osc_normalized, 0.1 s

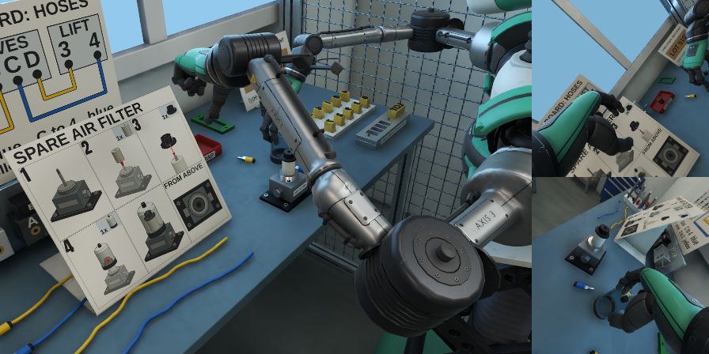R 545 -83 71, 1 0 -100, 32 95 0, 46, tips 16 17 124, 24 77 125, 6 78 125, -10 40 62, -21 39 57. L 559 233 291, 41 -13 -90, -70 59 -40, 50, tips 15 -14 125, 23 -79 126, 6 -79 125, -10 -40 66, -21 -39 59. Base. Camera 159 839 627, 35 -75 -56, -91 -42 -1

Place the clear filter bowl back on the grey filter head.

[-0.005, 0.009, 0.091, -0.007, -0.002, 0.079, 0.36, 0.000, 0.000, 0.000, 0.000, 0.000, 0.000, 0.000, 0.000, 0.000, 0.000, 0.000, -0.008, 0.000, 0.000, 0.000, 0.000, 0.000, 0.000, 0.000, 0.000, 0.000, -0.04, 0.000, 0.000, 0.000, 0.000, 0.000, 0.000, 0.000, 0.000, 0.000, 0.000, 0.000, 0.000, 0.000, 0.000, 0.000, 0.000, 0.000, 0.000]
